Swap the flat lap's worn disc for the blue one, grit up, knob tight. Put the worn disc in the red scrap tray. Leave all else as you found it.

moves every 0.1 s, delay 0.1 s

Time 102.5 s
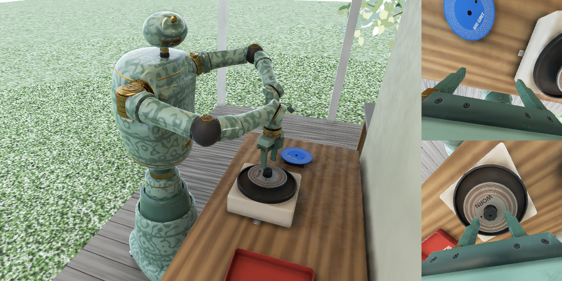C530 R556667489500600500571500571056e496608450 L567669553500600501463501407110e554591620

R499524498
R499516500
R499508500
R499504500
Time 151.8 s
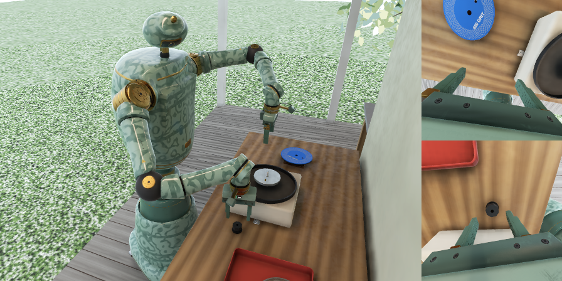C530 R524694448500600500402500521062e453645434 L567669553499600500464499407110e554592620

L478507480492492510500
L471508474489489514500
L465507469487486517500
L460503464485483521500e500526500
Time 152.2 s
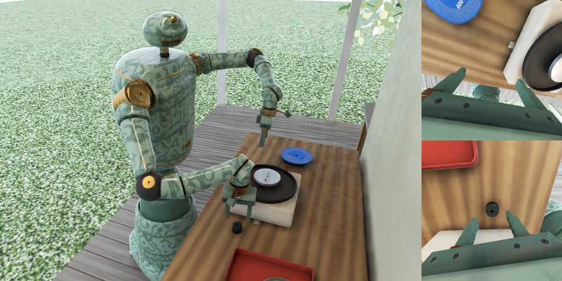C530 R524694448500600500402500521062e453645434 L557672543484598486478482404110e555600620

L458498460485479526500
L458491458484476531500
L461484457484472535500
L469476458486469540500
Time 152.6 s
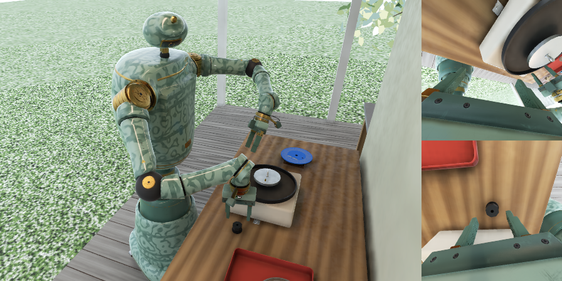C530 R524694448500600500402500521062e453645434 L539670526458579455521461410110e553615621

L479470462487468544500
L493466466488466548500
L508465474489465550500
L523469483490465551500e472545516
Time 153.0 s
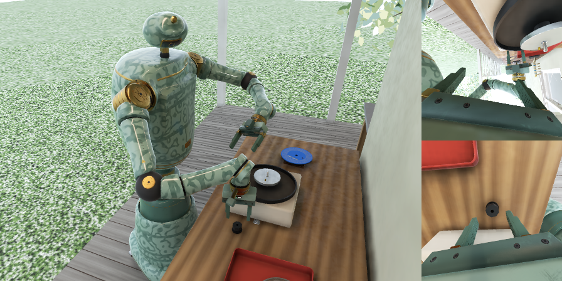C530 R524694448500600500402500521062e453645434 L532657510450536421579482442110e546632625

L537477494490465550500e467545518
L547487506491465547500e465540520
L554497518491466545500
L557507529491466542500
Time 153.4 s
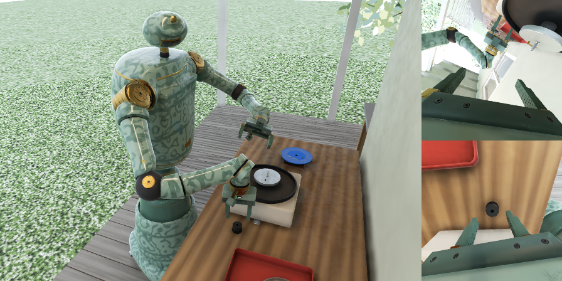C530 R524694448500600500402500521062e453645434 L549648509486499401590542487110e533649633

L557517539492467539500
L553525548493468537500
L548532556493468535500
L541536560494470532500
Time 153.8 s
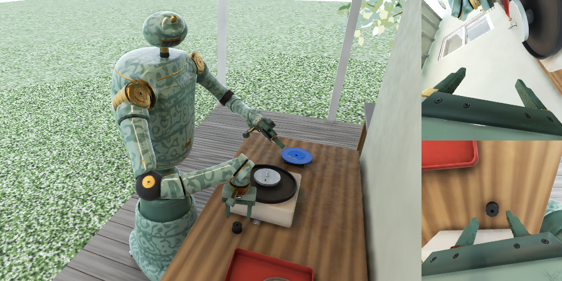C530 R524694448500600500402500521062e453645434 L572656526535495407552584515110e516657642

L533538562495471529500e465509519
L525537561496474525500e469504518
L518533557496476521500e472502515
L512530553497479518500e475501513
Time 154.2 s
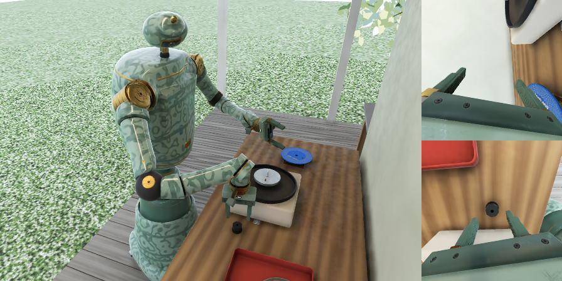C530 R524694448500600500402500520062e453645434 L585671552568510427506598520110e503659650

L508526546498482515500e479500511
L505521538498486511500e484499509
L502516529499489508500
L501511519500493505500
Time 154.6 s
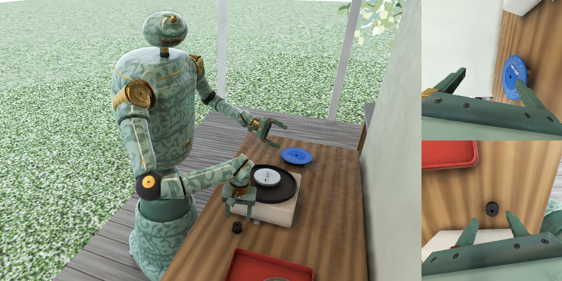C530 R524694448500600500402500521062e453645434 L588681570580523445482597515110e496659654

L500505509500496503500
hold
hold
hold
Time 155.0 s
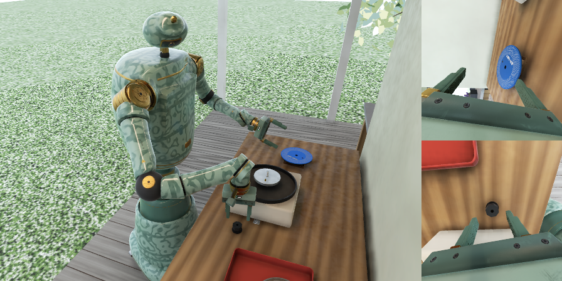C530 R524694448500600500402500521062e453645434 L588682574582526449478596514110e495659655

L500505499500500499465
L501510499
L502517499
L503522499
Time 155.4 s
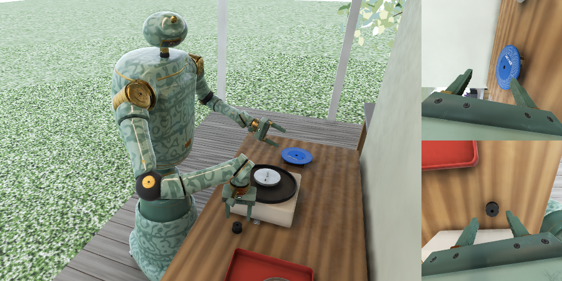C530 R524694448500600500402500521062e453645434 L589685573582526449478597514075e494661652

L503523499
L504522499
L506517497
L509510495
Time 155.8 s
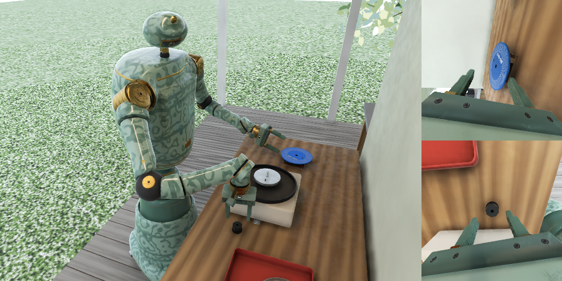C530 R524694448500600500402500521062e453645434 L590694573582526449479597514075e492665646

L511505493
L512503493
L510501494
L506500496
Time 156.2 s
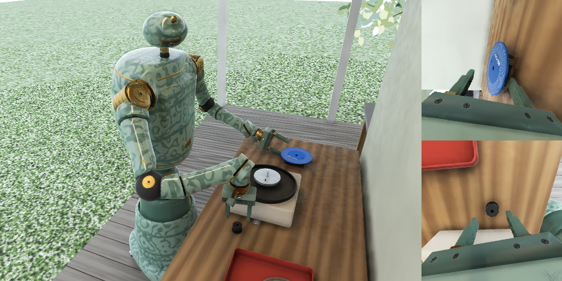C530 R524694448500600500402500521062e453645434 L595696570582526449479597514075e497666643

L502501498
hold
hold
L500500500500500500460
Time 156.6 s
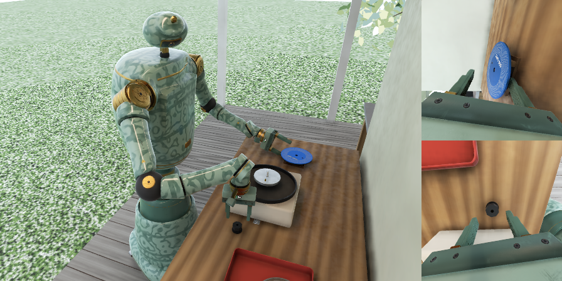C530 R524694448500600500402500521062e453645434 L596696569582526449478597514075e498666643

L500500500500500500460
L500501500500500500460
L500501500500500500460
L500500500500500500465
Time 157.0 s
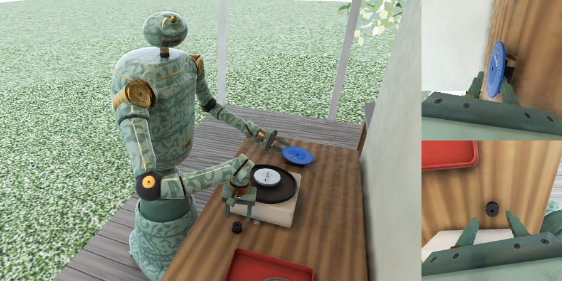C530 R524694448500600500402500521062e453645434 L597696569582526449478597514033e498666643

hold
hold
hold
hold
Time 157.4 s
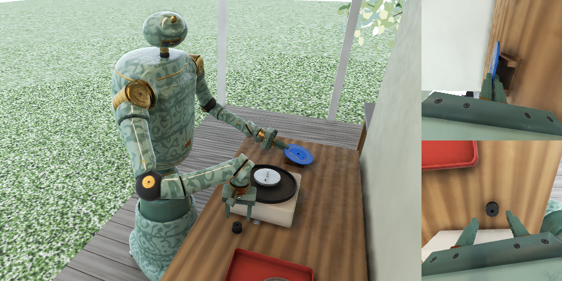C530 R524694448500600500402500521062e453645434 L597696569582525449479597513003e498666642

hold
hold
L499496501
L499488500
L498478497500502500500
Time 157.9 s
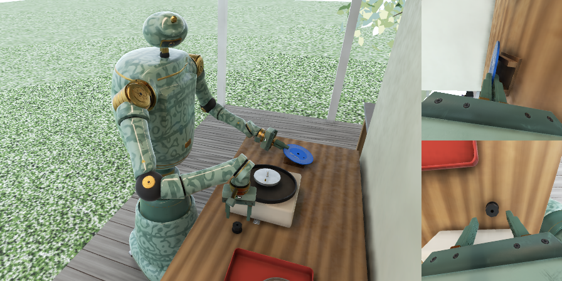C530 R524694448500600500402500521062e453645434 L596695569582526449478596514003e499665645

L496472492499504499500
L491472482498509498500
L485476471498514498500
L481478465498516498500
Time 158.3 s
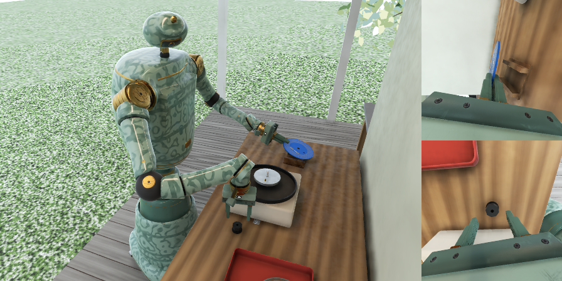C530 R524694448500600500402500521062e453645434 L594684563577525441480597515003e506658650

L480477463498517498500
L479476463498518498500
L479475462498518498500
L479476463498518498500
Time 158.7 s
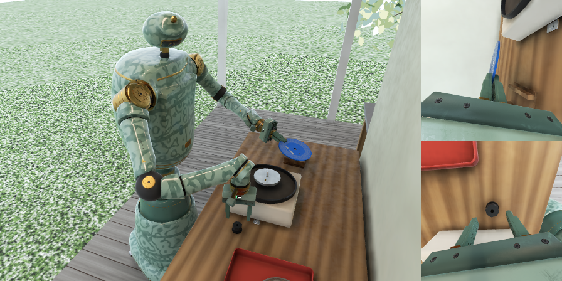C530 R524694448500600500402500521062e453645434 L585674548560522423486597517003e517650651

L478476463497518498500
L478480463497518498500
L478485463497518498500
L478492464498518499500
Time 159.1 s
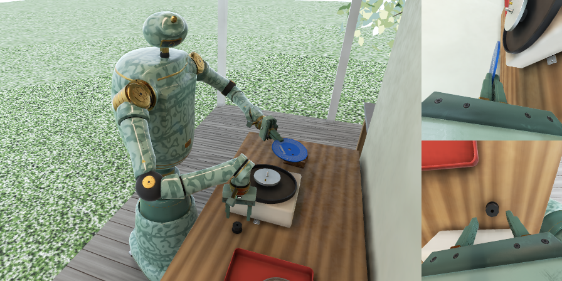C530 R524694448500600500402500521062e453645434 L576665532539519410493598517003e530642647

L477497464498518499500
L477500464497518499500
L477501464497518499500
L478503466498517499500
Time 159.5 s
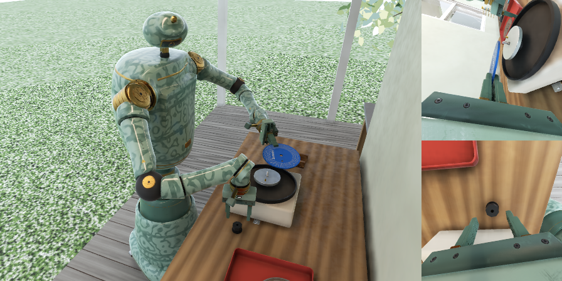C530 R524694448500600500402500521062e453645434 L567664517513515402498599515003e540637636

L479505468498517500500
L482505474498514500500
L488504482498509500500
L493502491499504500500
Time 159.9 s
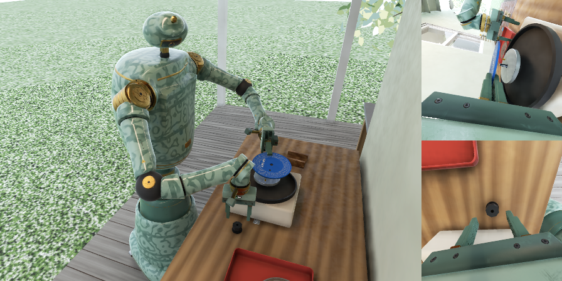C530 R524694448500600500402500521062e453645434 L559666504491513401501599513003e545636623

hold
hold
L500500501499500500500
L500500500
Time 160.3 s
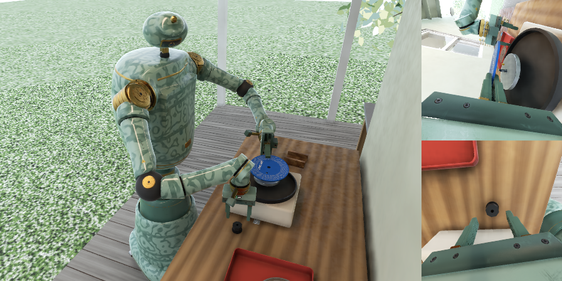C530 R524694448500600500402500521062e453645434 L558666503489513401502599513003e545636623

hold
hold
L499502502499499500500
L498505503499498500500
L497507504499498500500
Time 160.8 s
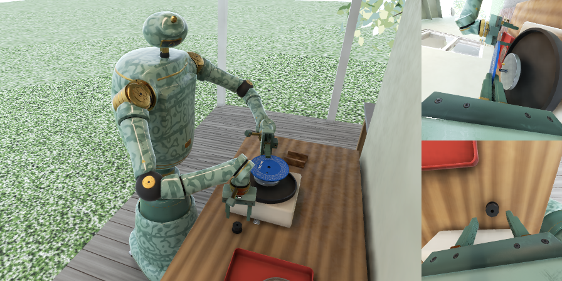C530 R524694448500600500402500521062e453645434 L558667503490512401501599512003e544637623

L498506503500498500500
L499505502
L499505500
L499507500499500500500
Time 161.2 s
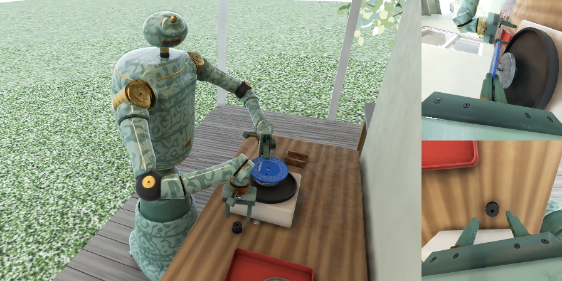C530 R524694448500600500402500521062e453645434 L557669504492513401501599513003e543639624

L499509500
L499511501
L499510500
L500508500
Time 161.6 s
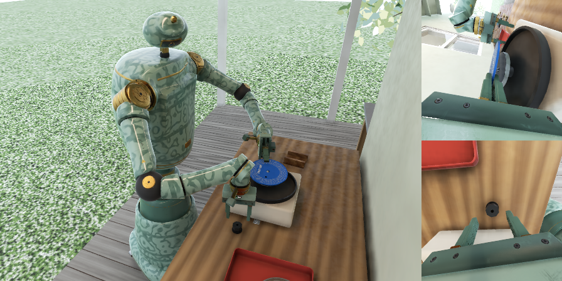C530 R524694448500600500402500521062e453645434 L557673504492512401501599512003e541642623

L500506500
hold
hold
hold
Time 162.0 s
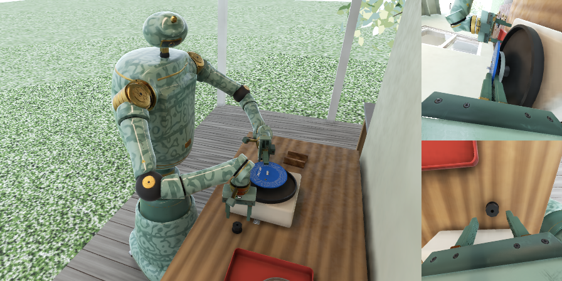C530 R524694448500600500402500521062e453645434 L557675504492512401501599512003e541643623

hold
L500500500500500500540
L500501500500500500540
L499501501500500500527
L499501501
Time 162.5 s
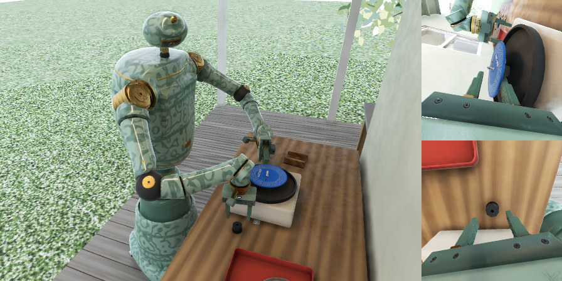C530 R524694448500600500402500521062e453645434 L557675504492512401501599512044e541642623

L500501501
L500501504
L500500509
L501498517
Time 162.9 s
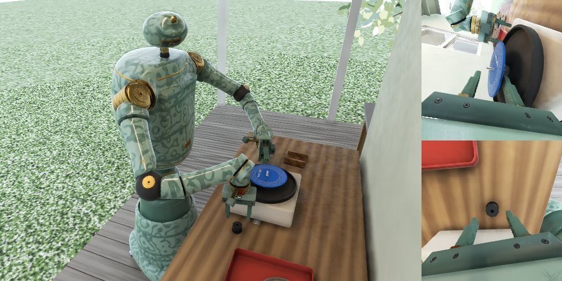C530 R524694448500600500402500521062e453645434 L557675505492513401501599513048e541642624

L502496524
L502491533
L502487540
L502485544
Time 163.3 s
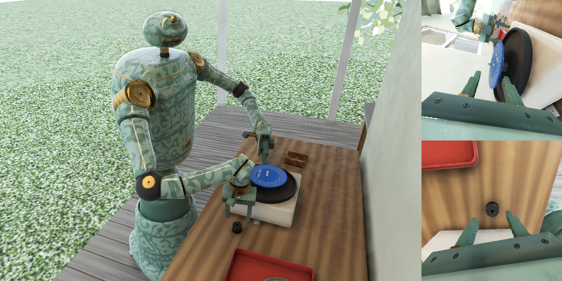C530 R524694448500600500402500521062e453645434 L558672517492513401501599513048e539637637

L502484544
L502487536
L501491526
L500496513
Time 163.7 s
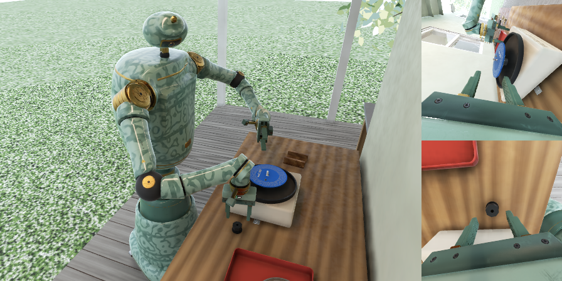C530 R524694448500600500402500521062e453645434 L559665534492513401501599513048e535630650

hold
hold
hold
R499509500500500500494
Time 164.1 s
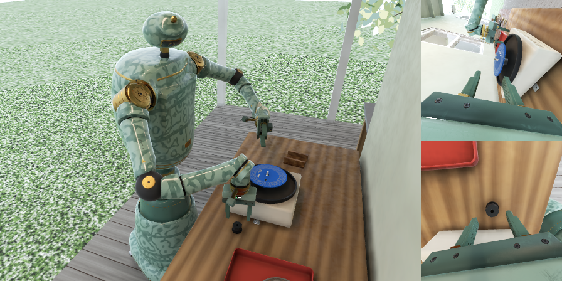C530 R524694448500600500402500521062e453645434 L559665536492512401501599512048e535629650

R498517500
R498523500
R499524499
R499521500e496511508
